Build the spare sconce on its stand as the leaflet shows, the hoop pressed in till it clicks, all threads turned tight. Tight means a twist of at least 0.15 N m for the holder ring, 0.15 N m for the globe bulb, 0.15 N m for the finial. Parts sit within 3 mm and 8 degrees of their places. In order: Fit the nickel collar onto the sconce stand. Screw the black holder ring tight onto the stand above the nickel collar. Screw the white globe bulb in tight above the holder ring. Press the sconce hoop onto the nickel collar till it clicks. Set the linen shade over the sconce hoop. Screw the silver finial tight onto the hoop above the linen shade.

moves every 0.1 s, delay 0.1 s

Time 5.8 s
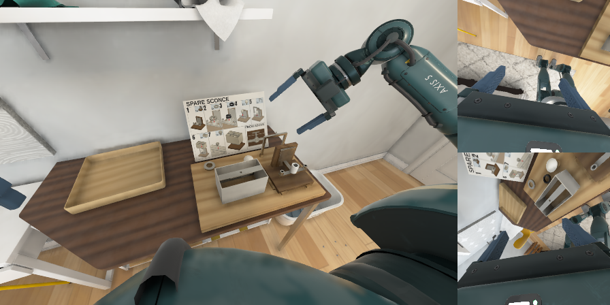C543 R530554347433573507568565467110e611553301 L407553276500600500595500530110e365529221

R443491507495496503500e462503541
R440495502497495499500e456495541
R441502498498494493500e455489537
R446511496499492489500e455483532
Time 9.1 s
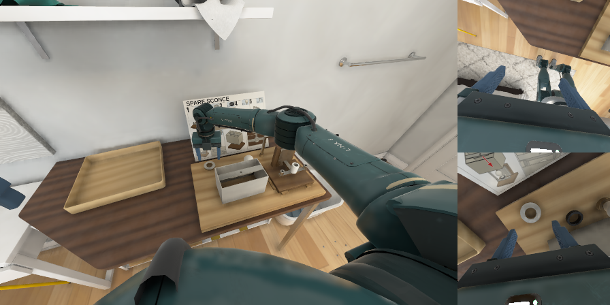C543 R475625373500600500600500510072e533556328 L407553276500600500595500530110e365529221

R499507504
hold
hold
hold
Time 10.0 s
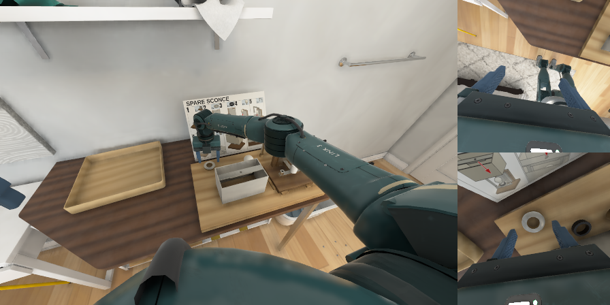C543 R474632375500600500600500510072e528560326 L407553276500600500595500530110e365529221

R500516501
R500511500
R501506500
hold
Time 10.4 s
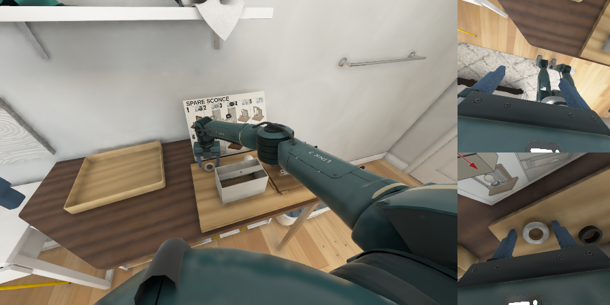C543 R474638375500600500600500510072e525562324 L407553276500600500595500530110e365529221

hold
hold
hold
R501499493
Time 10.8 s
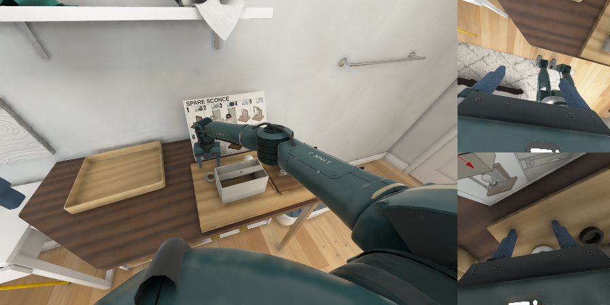C543 R474638375500600500600500510072e525562325 L407553276500600500595500530110e365529221

R503499485
R504500484
R503500487
R501500492
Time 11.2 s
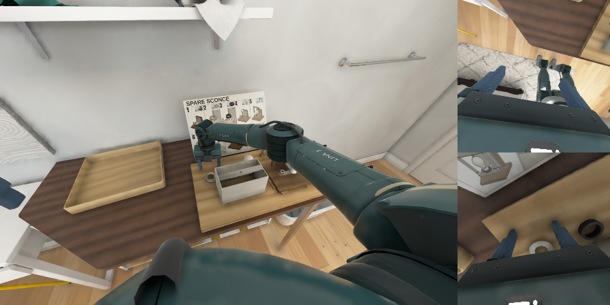C543 R475638369500600500600500510072e534562327 L407553276500600500595500530110e365529221

hold
hold
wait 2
R500489500
R500479500
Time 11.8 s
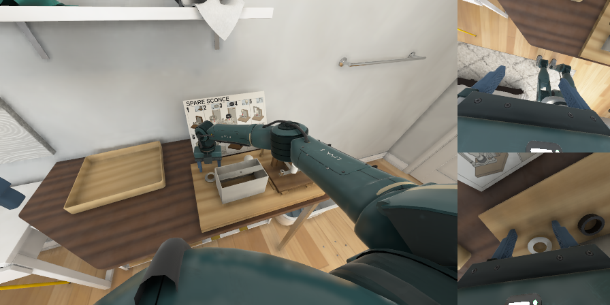C543 R475638368500600500600500510072e535561328 L407553276500600500595500530110e365529221

R500477500
R500483499
R499487500
R500491501
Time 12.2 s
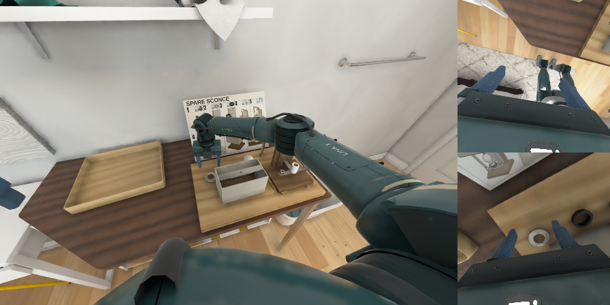C543 R475629368500600500600500510072e537557329 L407553276500600500595500530110e365529221

hold
hold
hold
hold
hold
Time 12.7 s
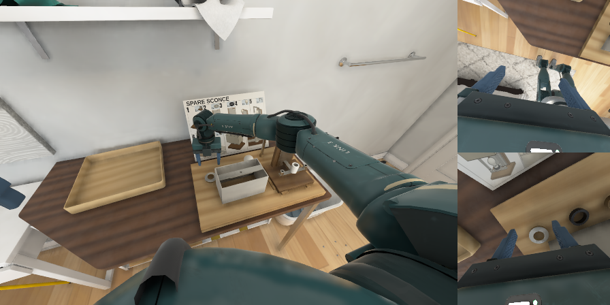C543 R475628368500600500600500510072e537556329 L407553276500600500595500530110e365529221

R501500492500491500500
R503500484501482500500
R504499480501478500500
R504499480500477500500
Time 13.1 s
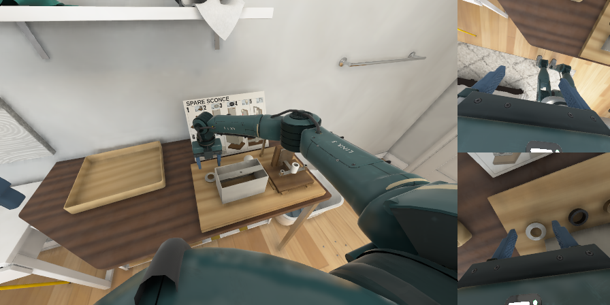C543 R476627362500600501595500531072e542556330 L407553276500600500595500530110e365529221

R503500484499482500500
R502501489499488500500
R501500494500494500500
R500500498
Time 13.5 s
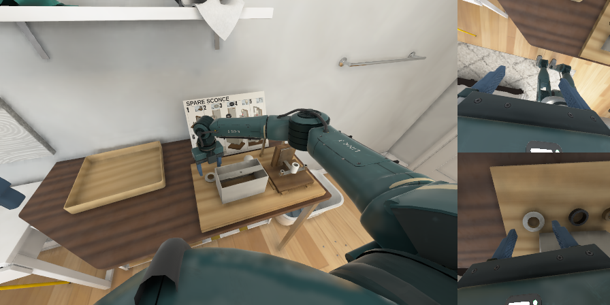C543 R477627357500600500587500549072e546556330 L407553276500600500595500530110e365529221

hold
hold
hold
R500508500
R500517500
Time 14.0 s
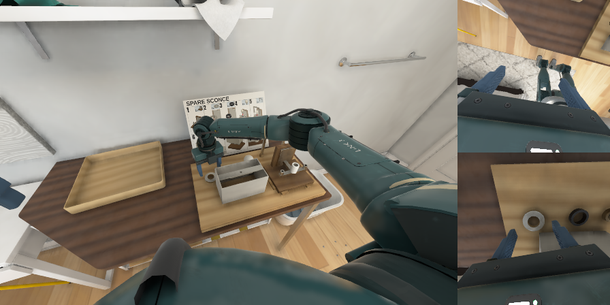C543 R477629357500600500587500549072e545556330 L407553276500600500595500530110e365529221

R500522499
R500521500
R500517500
R500511501
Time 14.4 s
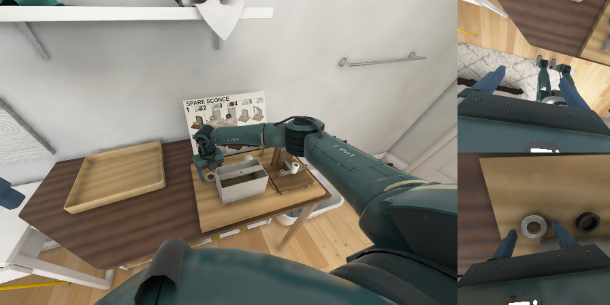C543 R477637357500600500587500549072e544561329 L407553276500600500595500530110e365529221

R500505500
hold
R500500500
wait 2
R500500500500500500460
R500500500500500500460
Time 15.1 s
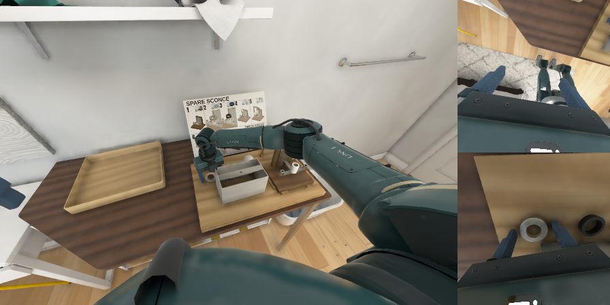C543 R477639357500600500587500549072e543561329 L407553276500600500595500530110e365529221

R500500500500500500460
R500500500500500500460
R500500500500500500460
R500500500500500500490
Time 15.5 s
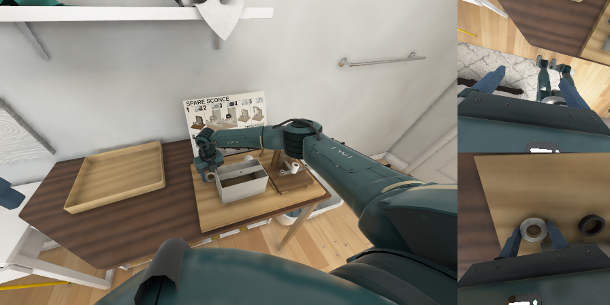C543 R477639357500600500587500549053e543561329 L407553276500600500595500530110e365529221

R500500500500500500490
R500500500500500500490
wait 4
R500493500
R500485500
R500473500
R500462500
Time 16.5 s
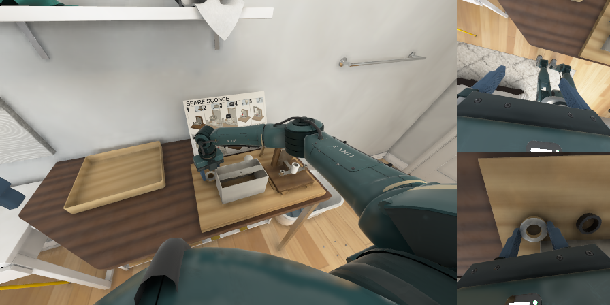C543 R477634357500600500587500549053e545558330 L407553276500600500595500530110e365529221

R500453500
R501448499
R507448499e509471504
R515452500499502500500
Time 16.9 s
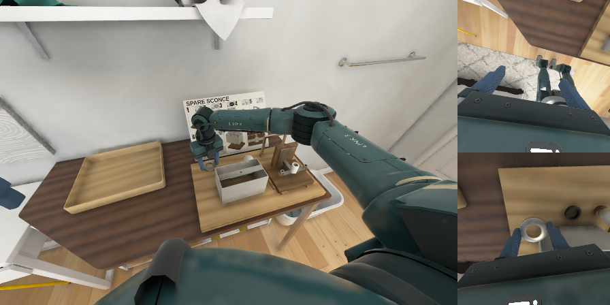C543 R478613357499600501587500549053e549547331 L407553276500600500595500530110e365529221

R530467500499504500500
R544481500500505500500
R552492500500506500500
R554498500499507499500
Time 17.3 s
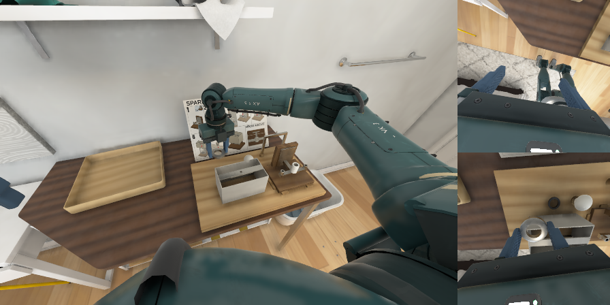C543 R493601357499600501590500544053e566541330 L407552276500600500595500530110e365529221

R554500500499507499500
R553500500500507500500
R554501500500507500500
R553501500499507500500
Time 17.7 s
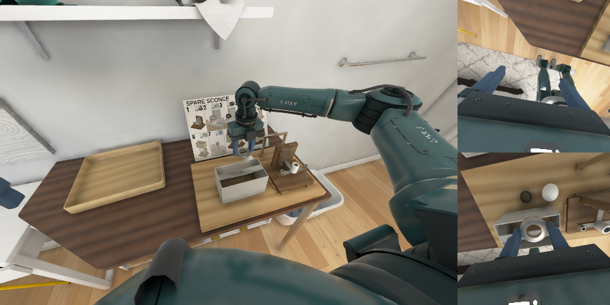C543 R516600357499600501594500534053e586542323 L407553276500600500595500530110e365529221

R554501500499507499500e538498477
R554501500500507499500e536498474
R553502499500507500500e533500473
R553503499500506500500e530501473
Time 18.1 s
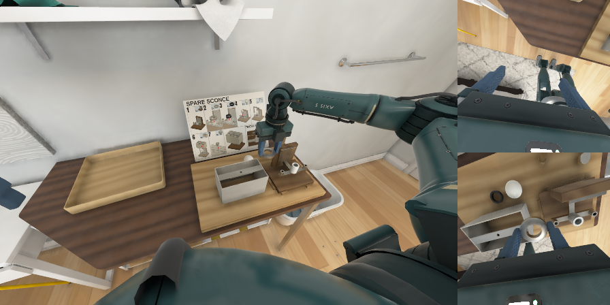C543 R540601357500600500597500524053e602542312 L407553276500600500595500530110e365529221

R552504500500506500500e527500472
R549506500500506499500
R536514500500505499500
R521521500500503500500
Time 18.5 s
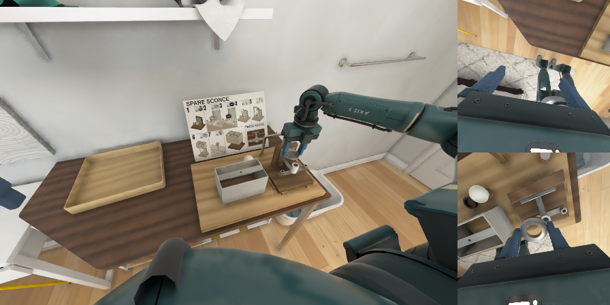C543 R561604357500600500599500515053e612542301 L407553276500600500595500530110e365529221

R508521500
R502515500
R500507500
hold
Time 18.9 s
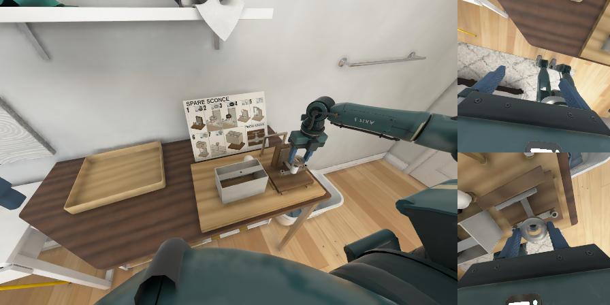C543 R565612357499600500599501513053e613544300 L407553276500600500595500530110e365529221

R499500501
hold
R500500500
hold
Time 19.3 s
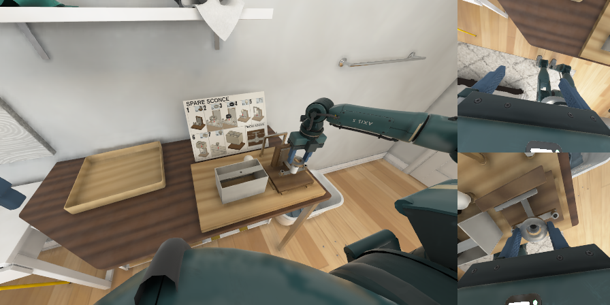C543 R565612357499600500599501513053e613544301 L407553276500600500595500530110e365529221

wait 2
R500504498
R499507497
R499509497
R499508497
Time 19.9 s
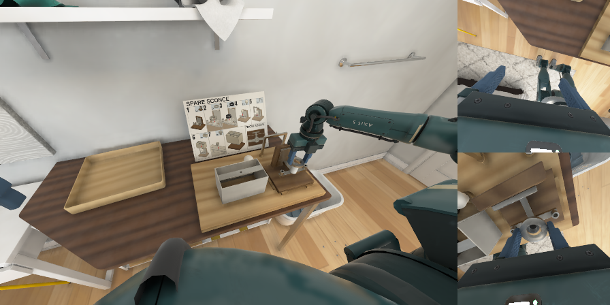C543 R564614356499600500599500513053e613544300 L407553276500600500595500530110e365529221

R499505498
R500502500
R500501501
R500500502
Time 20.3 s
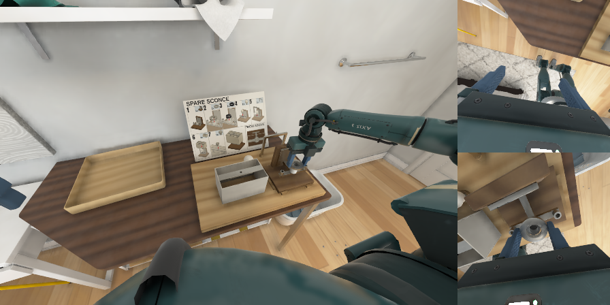C543 R564616356499600500599501513053e613545300 L407553276500600500595500530110e365529221

R500501500
R500502499
hold
hold
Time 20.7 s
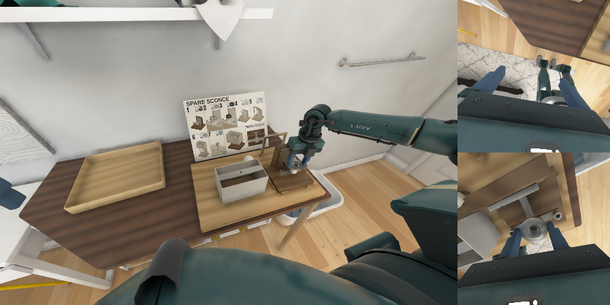C543 R564616356499600500599501513053e613545300 L407553276500600500595500530110e365529221

hold
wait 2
R500506500
R500513500
R500516500
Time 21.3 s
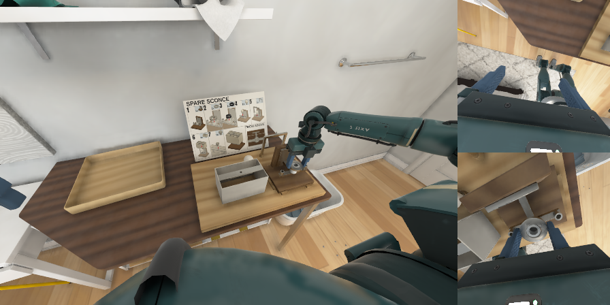C543 R564619355499600500599501513053e612546301 L407553276500600500595500530110e365529221

R500516501
R500513500
R500509500
R500504500
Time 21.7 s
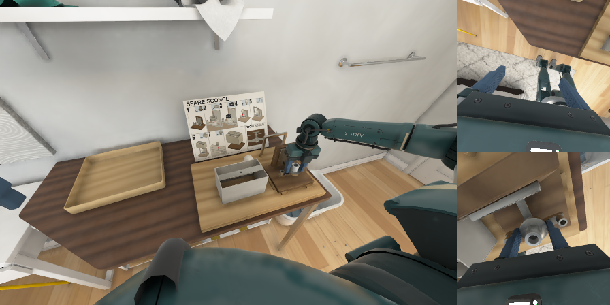C543 R564625356499600500599501513053e611547302 L407553276500600500595500530110e365529221

hold
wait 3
R500502500500500499511
hold
R500501500500500500500
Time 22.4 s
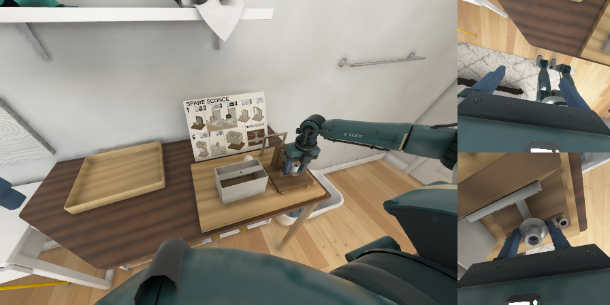C543 R564625356500600500599500513063e611547302 L407553276500600500595500530110e365529221

hold
R500495499
R500485500
R498474501
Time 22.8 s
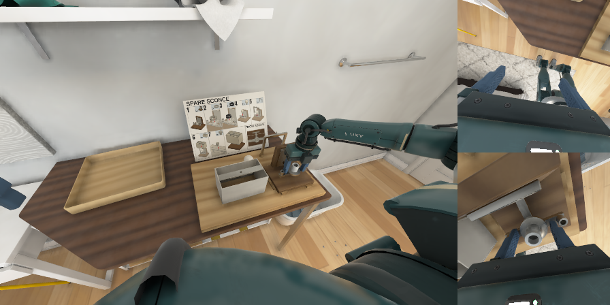C543 R564622355500600500599500513064e612546301 L407553276500600500595500530110e365529221

R493466501
R482467503500499500500
R466473506500497500500e485492520
R455479508499496500500
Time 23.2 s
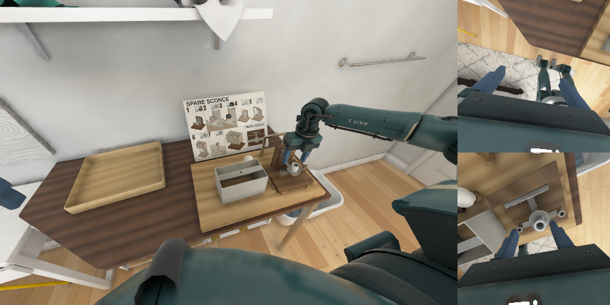C543 R556609357500600500599500515064e609543305 L407553276500600500595500530110e365529221

R453480509500496500500
R452485509500495500500
R452493509500495500500
R451502509500496500500
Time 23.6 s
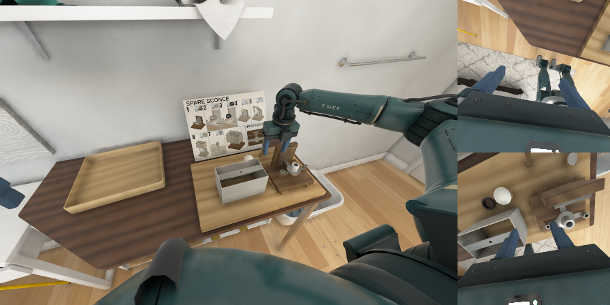C543 R535602361500600500598500522064e596542317 L407552276500600500595500530110e365529221

R450510509500496500500
R452515509500496501500
R454517509500496501500
R460518508500496500500
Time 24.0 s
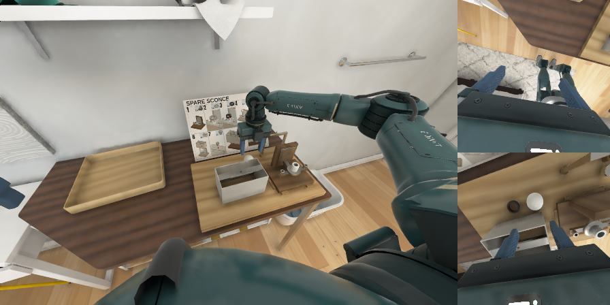C543 R514608365500600499596500528064e578545326 L407552276500600500595500530110e365529221

R467518506501497500500
R477515504501498500500
R485510503
R491506502500499501500
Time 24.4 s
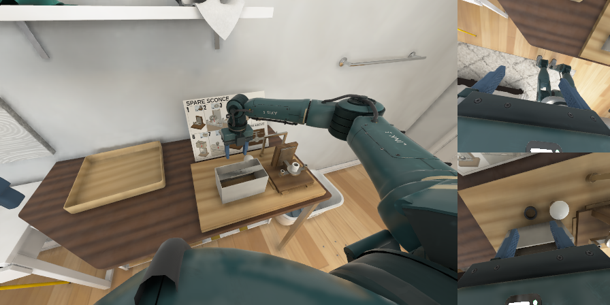C543 R503614367500600500595500531064e567548330 L407553276500600500595500530110e365529221

hold
hold
R500500500
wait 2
R500510500500500499490
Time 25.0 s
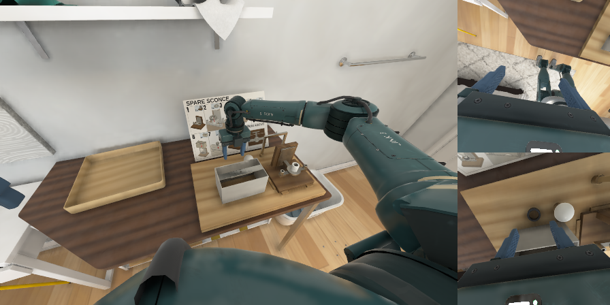C543 R502615367500600500595500532064e567548330 L407553276500600500595500530110e365529221

R500522500
R500533500
R501537500
R501535500e494512499
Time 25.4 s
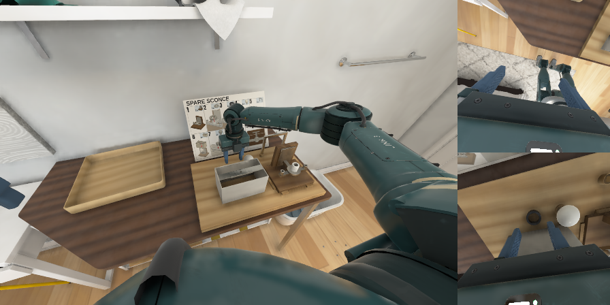C543 R502625367500600500595500532054e564554329 L407553276500600500595500530110e365529221

R500530500
R500522500
R500515500
R500507500
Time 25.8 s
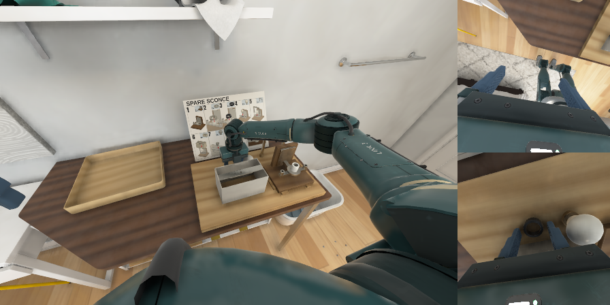C543 R502637367500600500595500532054e562558329 L407553276500600500595500530110e365529221

hold
hold
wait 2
R500500500500500500460
R500500500500500500460
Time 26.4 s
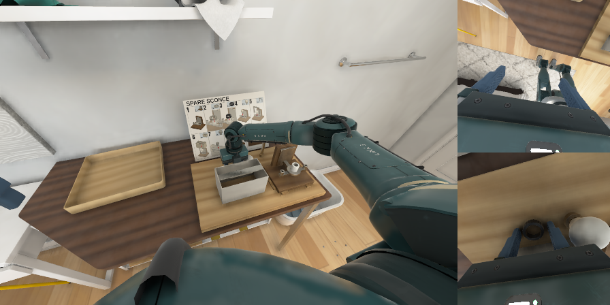C543 R502639367500600500595500532054e562559329 L407553276500600500595500530110e365529221

R500500500500500500460
R500500500500500500460
R500500500500500500490
R500500500500500500490
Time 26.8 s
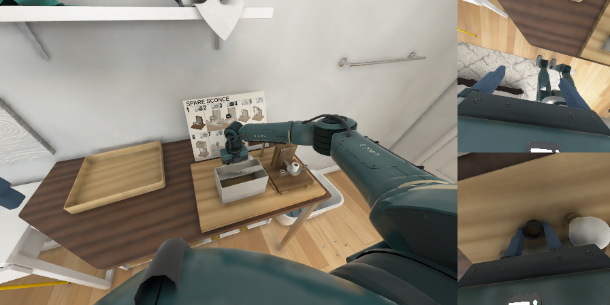C543 R502639367500600500595500532039e562559329 L407553276500600500595500530110e365529221

R500500500500500500490
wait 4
R500493500
R500485500
R501473500
R503463499
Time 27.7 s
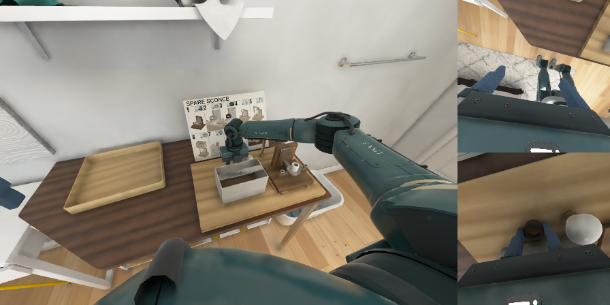C543 R503632367500600500595500532039e564555329 L407553276500600500595500530110e365529221

R505454499
R509450498500500500500
R521455496
R533463494
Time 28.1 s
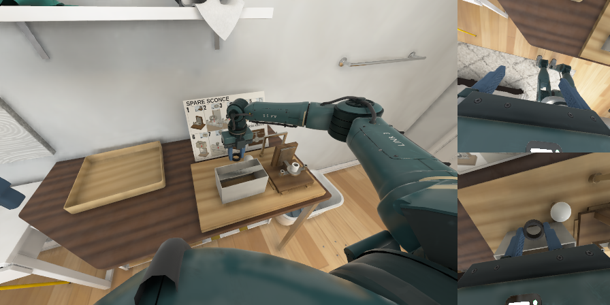C543 R508612366500600501595500532039e572546328 L407553276500600500595500530110e365529221

R543478492499501500500
R550490491
R553498490
R553499490500501500500
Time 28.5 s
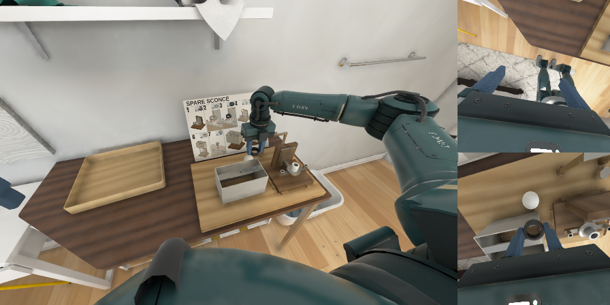C543 R528606362500600500595500531039e590543321 L407553276500600500595500530110e365529221

R553501490
R553502490
R552503490
R548503491500501499500
